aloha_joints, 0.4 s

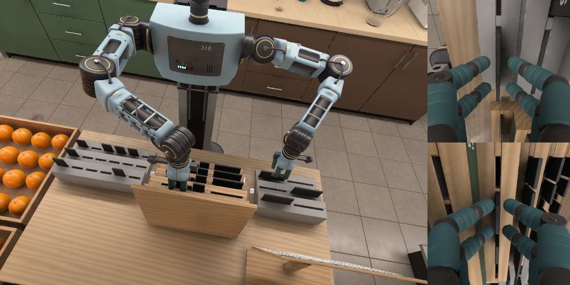R joints 97 8 -100 69 100 -85 -118, 518 5 1036, -1 0 -100, -100 4 1, 9, tips 19 -12 131, 19 13 131, -19 12 131, -19 -13 131. L joints 41 87 -61 118 -102 73 28, 370 380 913, 0 0 -100, 100 -6 0, 19, tips 19 18 131, 19 -18 131, -19 -17 131, -19 18 131. Torso joints 762. Base. Camera 858 76 1754, -58 3 -82, -8 99 9
[0.714, 1.515, -1.073, 2.053, -1.780, 1.273, 0.495, 0.17, 0.019, 0.018, 0.131, 0.019, -0.018, 0.131, -0.019, -0.017, 0.131, -0.019, 0.018, 0.131, 1.699, 0.140, -1.737, 1.211, 1.754, -1.479, -2.052, 0.08, 0.019, -0.012, 0.131, 0.019, 0.013, 0.131, -0.019, 0.012, 0.131, -0.019, -0.013, 0.131, 0.762, 0.000, 0.000, 0.000]

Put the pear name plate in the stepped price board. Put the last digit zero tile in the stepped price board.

[0.706, 1.508, -1.080, 2.051, -1.794, 1.261, 0.502, 0.17, 0.019, 0.018, 0.131, 0.019, -0.018, 0.131, -0.019, -0.018, 0.131, -0.019, 0.018, 0.132, 1.771, 0.249, -1.735, 1.329, 1.799, -1.509, -2.046, 0.17, 0.019, -0.017, 0.131, 0.019, 0.017, 0.131, -0.019, 0.018, 0.132, -0.019, -0.017, 0.131, 0.762, 0.000, 0.000, 0.000]
